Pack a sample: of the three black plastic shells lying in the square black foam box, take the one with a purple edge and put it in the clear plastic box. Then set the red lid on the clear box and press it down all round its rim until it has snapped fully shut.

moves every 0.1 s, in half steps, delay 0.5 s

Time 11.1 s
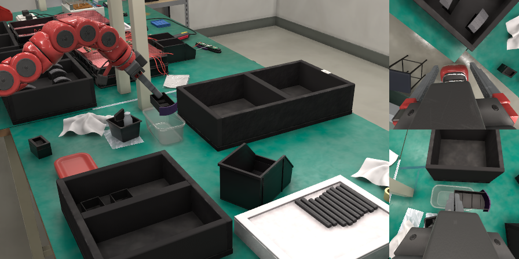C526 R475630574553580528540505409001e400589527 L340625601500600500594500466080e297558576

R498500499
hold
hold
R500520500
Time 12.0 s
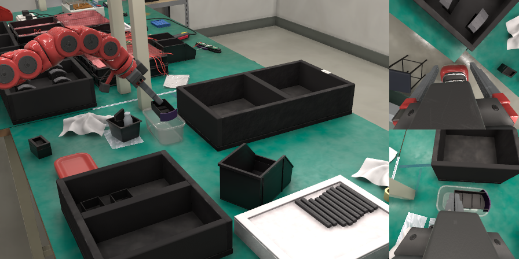C526 R475639583554580527540504408001e397589536 L340625601500600500594500466080e298558576

R497538497
R496532498
R496520498
R496510498
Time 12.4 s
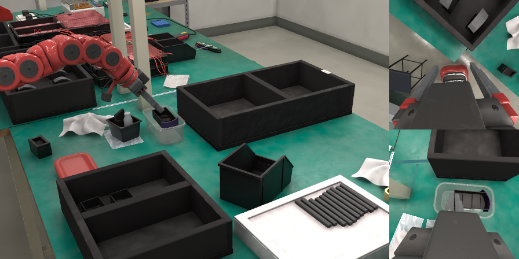C526 R475647583554580527540504408001e397592537 L340625601500600500594500466080e298558576

hold
hold
hold
R498496499500500500511
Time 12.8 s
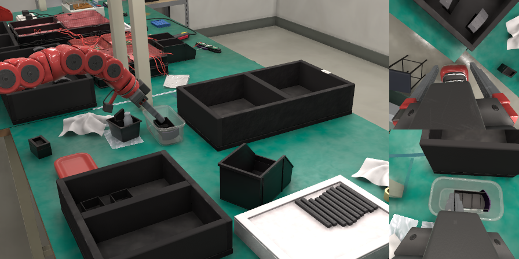C526 R475655583554580527540504408001e396595537 L340625601500600500594500466080e298558576

hold
hold
hold
hold
hold
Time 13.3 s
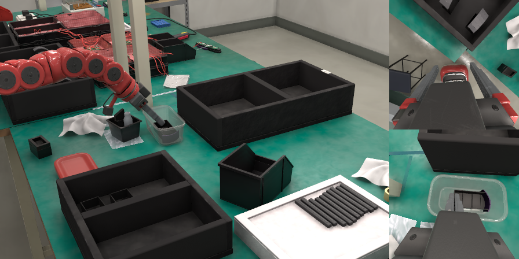C526 R475656583554580527540504408001e396596537 L340625601500600500594500466080e298558576

R498466495
R499432493500500500517
R497390486
R493370482500494500500
R480388476499468502500e521472446
R460424472497436503500
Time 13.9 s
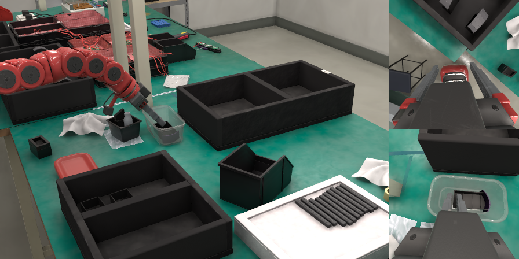C526 R475656583554580527540504409012e396595537 L340625601500600500594500466080e298558576

R443464467495410502500
R428486465495394502500
R421496461497390503500
R417500460497388503500
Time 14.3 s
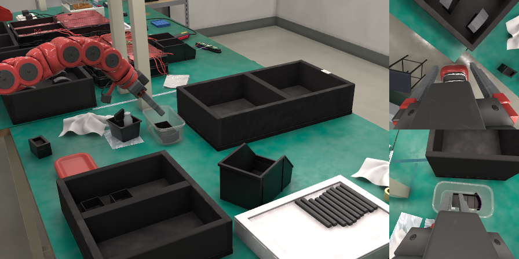C526 R475643581554580527541504409027e397593534 L340625601500600500594500466080e298558576

R417500455497388503500
R417498455497388501500
R417498451497388501500
R417498451497390501500
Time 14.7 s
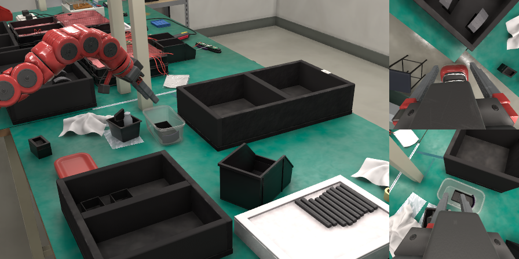C526 R470634578543580541566502425029e403594519 L340625601500600500594500466080e298558576

R428498456499404502500
R442498462499422502500e529454513
R453496467497436501500e512436533
R457498468498442499500e498420551
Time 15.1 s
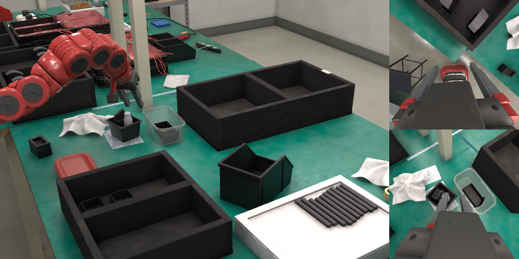C526 R456636571510583555598501480029e410595506 L340625601500600500594500467080e297558577

R449496467498434499500e496398566
R437498460498422499500e505398565
R426500450497408497500e509402565
R422500443497398497500e514414558 Le501500503
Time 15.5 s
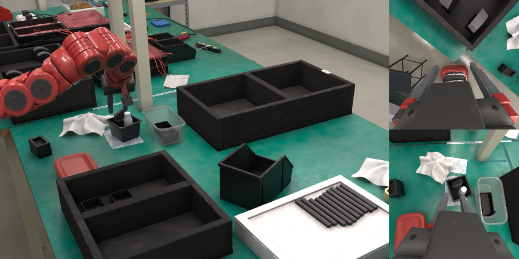C526 R445636564481583552595501532029e417590504 L340625601500600500594500466080e298558576

R424500439498392495500e513416556 Le499502502
R426502435497390497500e503430558 L496498498
R431496433498388495500
R434498435498388495500
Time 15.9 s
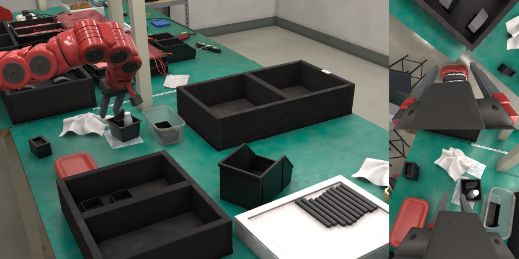C526 R439637559466583543579501561029e417577511 L340625601500600500594500466080e298558576

R445500441500392496500e477442558
R456506451500400496500e480448552 L498498499
R465520454500420496500e489464536
R471540461499448497500e490492522
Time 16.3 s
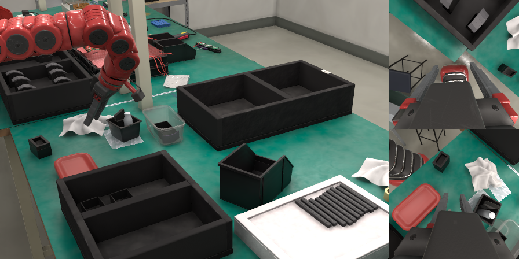C526 R427638551450585520536499593029e418565520 L340625601500600500594500467080e297558577

R478558471499472497500e498520510 L496498498
R482566481e503542503
R492556492
R493536495
